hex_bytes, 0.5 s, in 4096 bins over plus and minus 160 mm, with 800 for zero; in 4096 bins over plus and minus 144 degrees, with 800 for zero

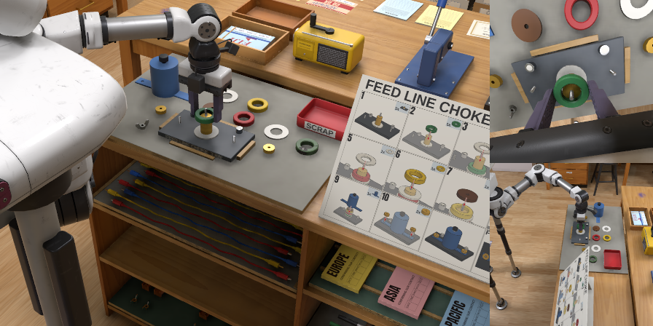R -74 845 1252, 1 100 0, 86 0 -50, 51. Base. Camera 929, 1 62 78, 100 -2 0

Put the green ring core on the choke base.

7FD80398C800800800A55800800800
